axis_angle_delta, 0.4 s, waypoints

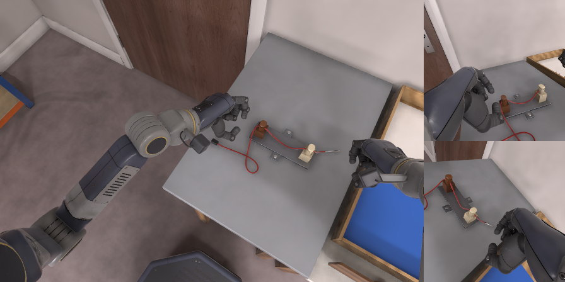R 583 -147 873, -14 10 -99, 87 49 -7, 10, tips 17 30 106, 18 65 108, 6 43 74, -10 40 66, -21 39 60. L 541 116 895, 30 -53 -80, -95 -7 -31, 10, tips 17 -29 106, 18 -65 107, 7 -43 74, -10 -40 66, -21 -39 59. Base. Camera 265 -7 1493, 31 25 -92, 55 -84 -4

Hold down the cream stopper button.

done
